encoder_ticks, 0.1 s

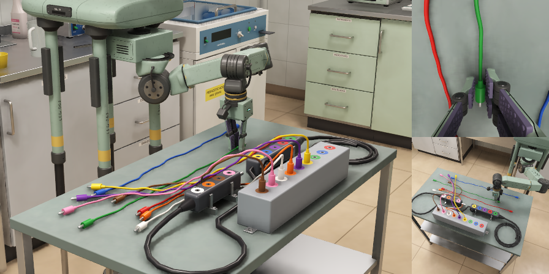R joints -34 107 78 104 72 104 17, 661 -142 870, -1 12 -99, -100 1 1, 14. Torso joints 531. Base. Camera 1705 -1760 1576, -55 77 -33, 81 59 1
1666,3260,2936,3235,2872,3228,2242,14,531,0,0,2048

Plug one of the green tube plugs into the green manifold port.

1663,3283,2907,3214,2853,3239,2232,0,531,0,0,2048
